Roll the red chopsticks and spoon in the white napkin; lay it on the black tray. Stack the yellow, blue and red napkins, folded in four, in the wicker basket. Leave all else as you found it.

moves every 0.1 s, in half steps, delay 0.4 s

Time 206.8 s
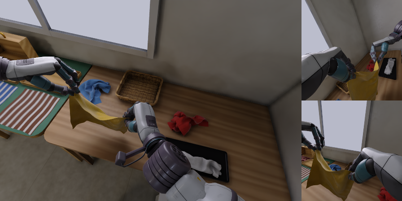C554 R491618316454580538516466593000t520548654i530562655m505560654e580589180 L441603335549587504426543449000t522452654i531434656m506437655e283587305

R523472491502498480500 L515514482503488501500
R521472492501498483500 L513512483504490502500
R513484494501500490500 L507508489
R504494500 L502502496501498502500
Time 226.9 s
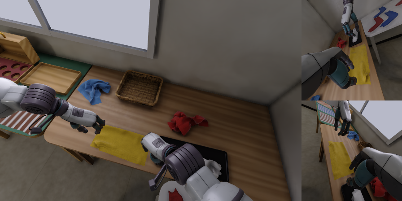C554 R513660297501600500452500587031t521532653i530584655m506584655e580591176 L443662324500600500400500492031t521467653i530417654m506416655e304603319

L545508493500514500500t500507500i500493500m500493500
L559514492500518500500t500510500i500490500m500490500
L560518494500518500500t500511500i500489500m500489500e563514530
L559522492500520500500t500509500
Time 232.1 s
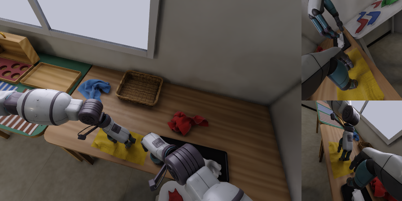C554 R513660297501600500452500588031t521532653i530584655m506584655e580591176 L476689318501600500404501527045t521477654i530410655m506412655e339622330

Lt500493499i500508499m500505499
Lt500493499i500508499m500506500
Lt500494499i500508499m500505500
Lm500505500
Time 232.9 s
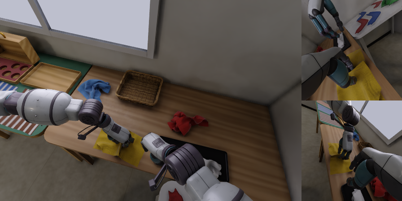C554 R513660297501600500452500588031t521532653i530584655m506584655e580591176 L476689318501600500404501527019t521465653i530427655m506425655e339622330

Lt500496500i500506499m500505500
L496510500t500495500i500502499m500505500
Lt500495500m500506500
Lt500495500
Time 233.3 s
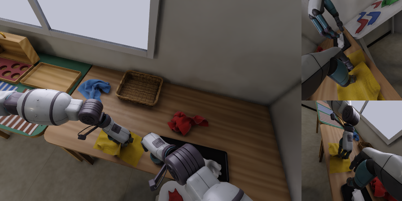C554 R513660297501600500452500588031t521532653i530584655m506584655e580591176 L476689318501600500404501527009t521460653i530432655m506431655e339622330

Lt500494500
L500508500t500494499i500504499m500503499
Lt501489497i500509498m501505498
Lt501483494i500513496m501507496
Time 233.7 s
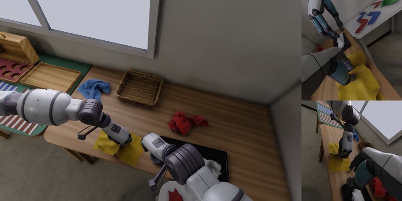C554 R513660297501600500452500588031t521532653i530584655m506584655e580591176 L476689318501600500404501527001t521457653i530435655m506436655e339622330

hold
hold
hold
hold
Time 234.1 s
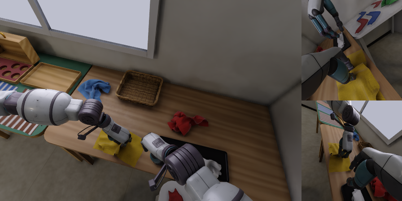C554 R513660297501600500452500588031t521532653i530584655m506584655e580591176 L476688318501600500404501527000t521455654i530435655m505438655e340621330

hold
hold
hold
hold
hold
hold
hold
L497510499
L497508499
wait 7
L498510501
hold
hold
hold
L500496500
L498490501
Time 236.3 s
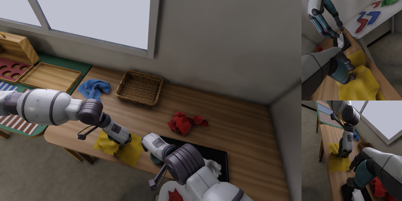C554 R513660297501600500452500588031t521532653i530584655m506584655e580591176 L476689318501600500404501527000t522455654i531437655m506439654e339622330

L499484503
L499478503
L501472502
L501470502
L499470503
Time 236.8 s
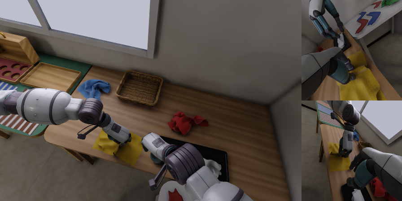C554 R513660297500600500452500588031t521532653i530584655m506584655e580591176 L476687319501600500404501527000t521454653i531437655m506440654e339621330

L499472503499500503500
L501474502
L501474502
L501476502
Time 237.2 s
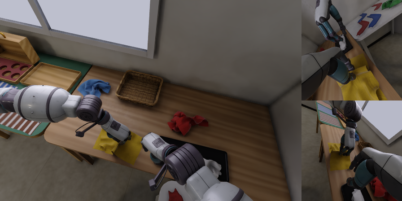C554 R513660297501600500452500588031t521532653i530584655m506584655e580591176 L476681319501600500404501527000t521454653i531437655m506440654e339619330

L501478502
L500488500
L500496500e499490503
hold
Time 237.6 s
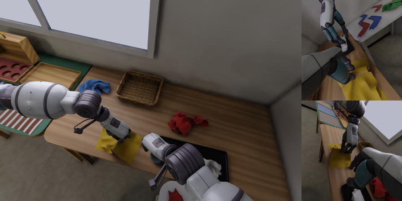C554 R513660297501600500452500588031t521532653i530584655m506584655e580591176 L476676320500600500404500527000t521454653i531437655m506440654e339617331

hold
hold
L498486501
L498474504
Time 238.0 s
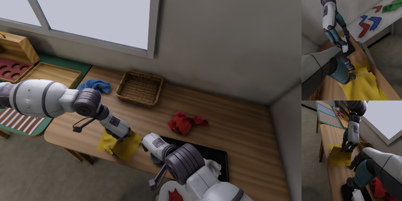C554 R513660297501600500452500588031t521532653i530584655m506584655e580591176 L476674320500600500404500527000t521454653i531437655m506440654e339615332

L499464506
L499464506
L496462505
L496460505
L497456507
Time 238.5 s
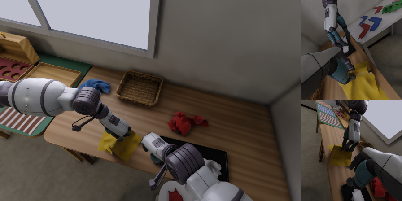C554 R513660297501600500452500588031t521532653i530584655m506584655e580591176 L476671320500600500404500527000t521454653i531437655m506440654e339613332

L497454507
L497456507e497474507
L497456507
L497458507
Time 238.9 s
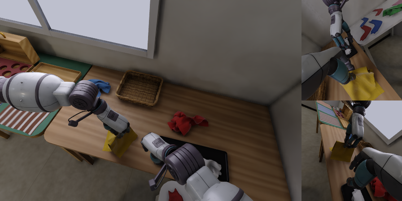C554 R513660297501600500452500588031t521532653i530584655m506584655e580591176 L475663321500600500404500527000t521454653i531437655m506440654e338610333

L496462505
L498466504
L498470504
L499482503
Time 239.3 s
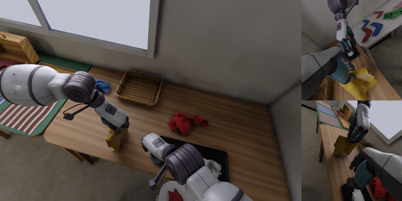C554 R513660297500600500452500588031t521532653i530584655m506584655e580592176 L474653322500600500404500527000t521454653i531437655m506440654e338606334

hold
L500500500
hold
hold
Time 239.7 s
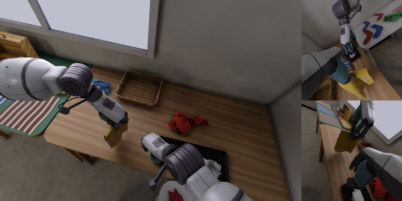C554 R513660297501600500452500588031t521532653i530584655m506584655e580591176 L474646323500600500404500527000t521454653i531437655m506440654e338603335

hold
hold
hold
hold
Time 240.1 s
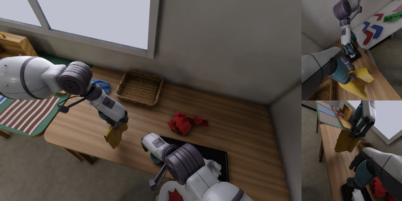C554 R513660297501600500452500588031t521532653i530584655m506584655e580592176 L474645324500600500404500527000t521454653i531437655m506440654e338602335

hold
R507488493 L496488509
R515474486500504500500 L494478520
R520464483500506500500 L491468527
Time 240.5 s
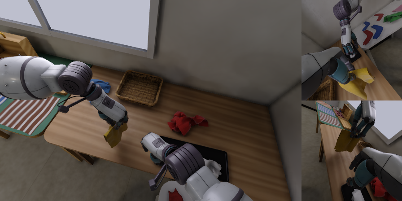C554 R513660297501600500452500588031t521532653i530584655m506584655e580591176 L474645324500600500404500527000t521454653i531437655m506440654e338602335

R521460480500506500500 L489468528
R522458479500506500500 L488466531e491478501
R522462482500506500500 L488468531
R521464485500506500500 L489470528
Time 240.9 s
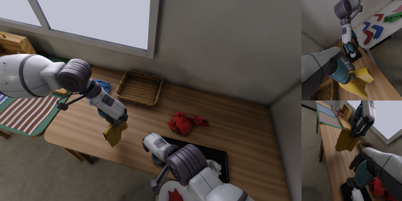C554 R515658295500600500453500588031t521532653i530584655m506584655e580591174 L473643326500600500404500527000t521454653i531437655m506440654e337601335

R517470485 L490476525
R511482491498502501500 L495484515
L499494506
R500500500
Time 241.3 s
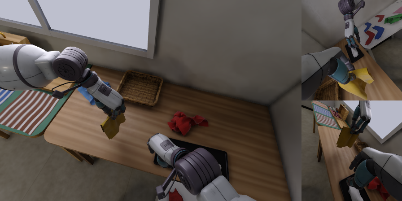C554 R519649291501600500457500590031t521532653i530584655m506584655e581587167 L471636332500600500404500527000t521454653i531437655m506440654e336598335

R500500500500500500500
hold
B507502500
B520505500
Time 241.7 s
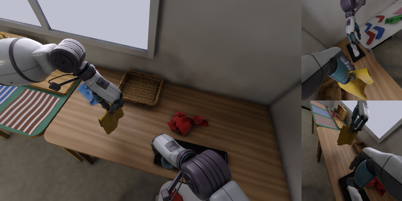C554 R521645289500600500458500591031t521532653i530584655m506584655e580586164 L469632335500600500404500527000t521454653i531437655m506440654e335596335

B536508500
B548511500
B554512500
L501504506500500500500 B552512499
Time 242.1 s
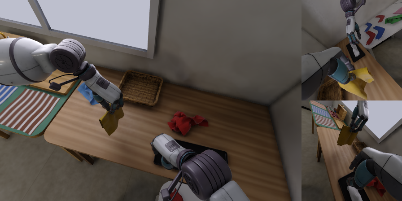C554 R522645289500600500458500591031t521532653i530584655m506584655e581586164 L469632335500600500404500527000t521454653i531437655m506440654e335596336

B543509499
B529506500
B512503500
hold
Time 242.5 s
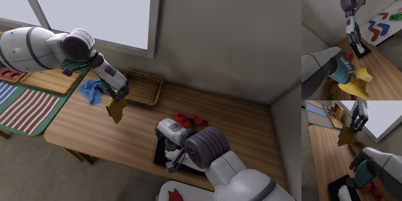C554 R527645308500600500458500591031t521532653i530584655m506584655e586586182 L475633354500600500404500527000t521454653i531437655m506440654e340596353

hold
hold
hold
hold
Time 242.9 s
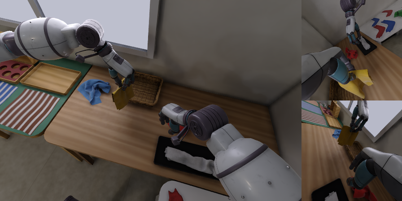C554 R531646322500600499458501591031t521532653i530584655m506584655e590586195 L479633368500600500404500527000t521454653i531437655m506440654e344596367

hold
hold
hold
hold
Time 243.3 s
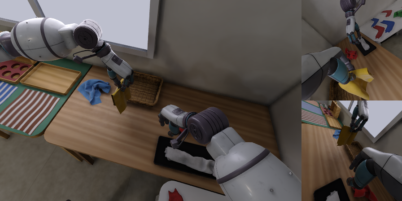C554 R530645320500600500459500591031t521532653i530584655m506584655e589586194 L478632366500600500404500527000t521454653i531437655m506440654e344596366

hold
hold
hold
hold
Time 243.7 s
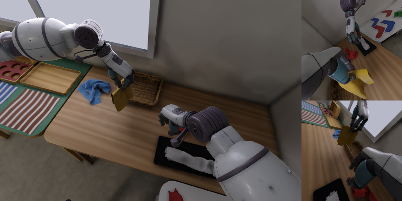C554 R530645320500600500459500591031t521532653i530584655m506584655e589586194 L478632366500600500404500527000t521454653i531437655m506440654e344596366

hold
hold
hold
hold
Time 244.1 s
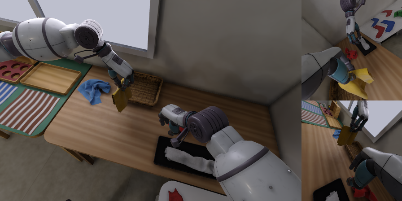C554 R530645320500600500459500591031t521532653i530584655m506584655e589586195 L478632366500600500404500527000t521454653i531437655m506440654e344596366

hold
hold
hold
hold
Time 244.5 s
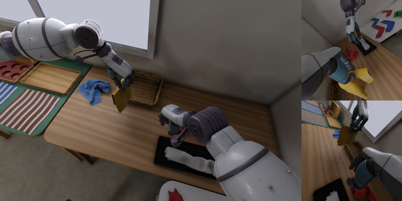C554 R530645320500600500459500591031t521532653i530584655m506584655e589586194 L478632366500600500404500527000t521454653i531437655m506440654e344596366

L499500514
L501500528
L501500537
L501500537
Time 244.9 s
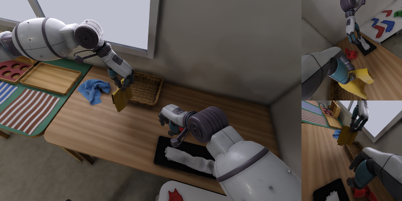C554 R530645320500600500459500591031t521532653i530584655m506584655e589586194 L478632366500600500404500527000t521454653i531437655m506440654e344596366

L500500538
L500500538
L501500539
L501500539
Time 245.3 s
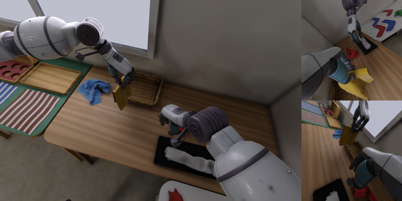C554 R530645320500600500459500591031t521532653i530584655m506584655e589586194 L478632371500600500404500527000t521454653i531437655m506440654e345597366

L502500541e512492504
L502500541
L501500544
L500502545
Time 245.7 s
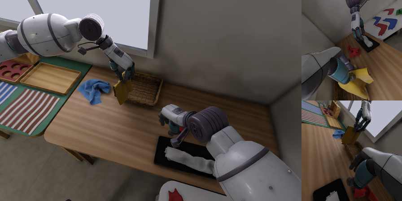C554 R530645320500600500459500591031t521532653i530584655m506584655e589586195 L478632379500600500404500527000t521454653i531437655m506440654e347597367

L501500547
L502500546
L502500546
L502502548
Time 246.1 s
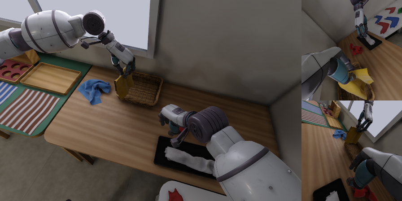C554 R530645320500600500459500591031t521532653i530584655m506584655e589586195 L479632388500600500404500527000t521454653i531437655m506440654e349597368

L502508553
L501514556e528496507
L501522551
L501524544
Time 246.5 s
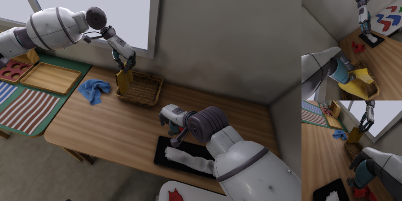C554 R530645320500600500459500591031t521532653i530584655m506584655e589586195 L479633398500600500404500527000t521454653i531437655m506440654e353597368

L501532528
L502532515
L502538503
L503544498
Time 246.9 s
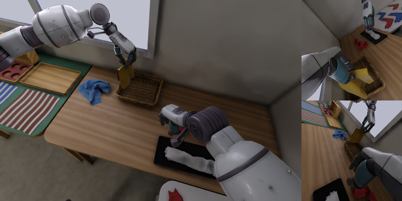C554 R530645320500600500459500591031t521532653i530584655m506584655e589586195 L479635409500600500404500527000t521454653i531437655m506440654e357597369

L505544497501500502500
L508538498e507508500
L514532496500500504500
L518526496501500506500
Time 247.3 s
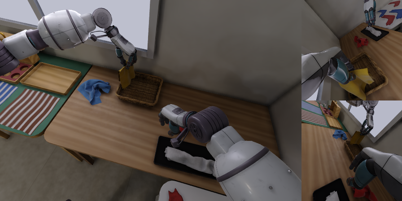C554 R530645320500600500459500591031t521532653i530584655m506584655e589586195 L479642413500600500404500527000t521454653i531437655m506440654e359601369

L525524491502500508500
L530522491502500508500
L534518491501500506500
L534516491503500505500
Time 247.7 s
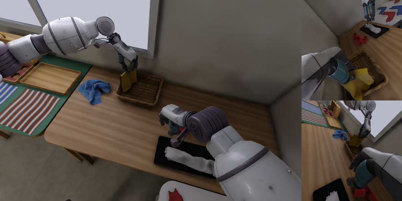C554 R530645320500600500459500591031t521532653i530584655m506584655e589586195 L481651413498600501404498527000t521454653i531437655m506440654e361603369

L522508494502500503500
L508502498
hold
hold
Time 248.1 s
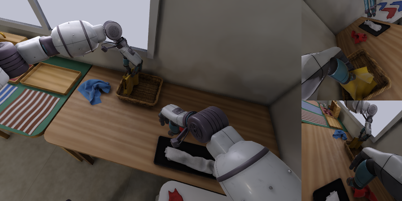C554 R530645320500600500459500591031t521532653i530584655m506584655e589586195 L487655411493600502404493527000t521454653i531437655m506440654e368604369

hold
hold
hold
hold
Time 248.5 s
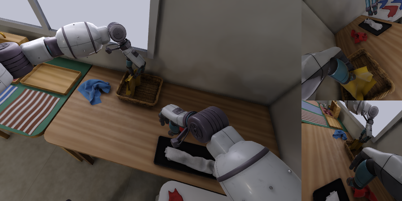C554 R530645320500600500459500591031t521532653i530584655m506584655e589586195 L489656410491600502404491527000t521454653i531437655m506440654e371604369

hold
hold
hold
hold
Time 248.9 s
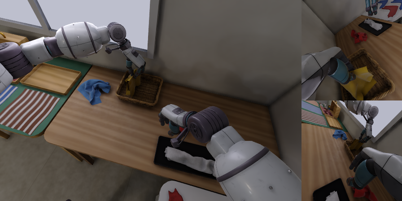C554 R531645320500600500459500591031t521532653i530584655m506584655e589586194 L490656410492600503404491527000t521454653i531437655m506440654e371604369

hold
hold
hold
hold
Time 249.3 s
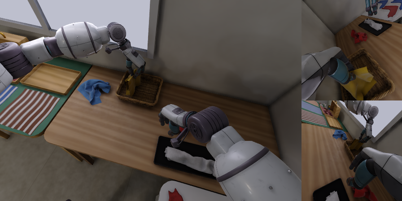C554 R530645320500600500459500591031t521532653i530584655m506584655e589586194 L489656410492600503404491527000t521454653i531437655m506440654e371604369

hold
hold
hold
hold
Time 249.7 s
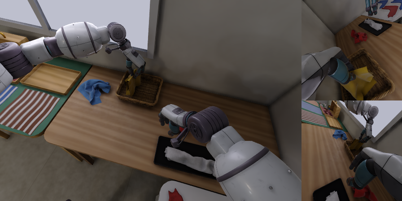C554 R530645320500600500459500591031t521532653i530584655m506584655e589586194 L489656410492600503404491527000t521454653i531437655m506440654e371604369

hold
hold
hold
hold
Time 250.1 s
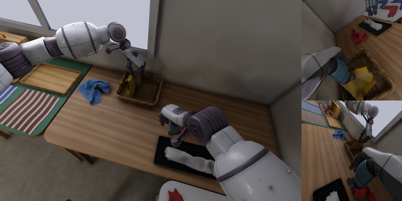C554 R530645320500600500459500591031t521532653i530584655m506584655e589586194 L489656410492600503404491527000t521454653i531437655m506440654e371604369

hold
L502502499
L505504497501500502500
L510508496
L510508496499500503500
L510508496499500503500
L510506496502500503500
L510508496
L508508498501500502500
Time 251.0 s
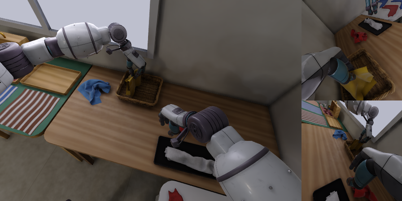C554 R530645320500600500459500591031t521532653i530584655m506584655e589586195 L490657410491600503404490527000t521454653i531437655m506440654e372604369

L508508498499500503500
L508508498
L511508498501500502500
L510508496502500503500e510494501
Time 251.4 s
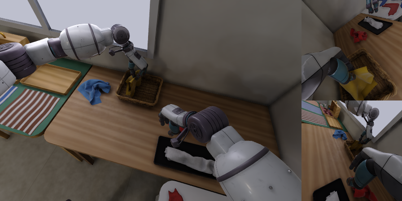C554 R530645320500600500459500591031t521532653i530584655m506584655e589586195 L492659409489599503404488527000t521454653i531437655m506440654e374604369

L510508496e513492502
L508508498501500502500
L508508498501500502500
L508508498
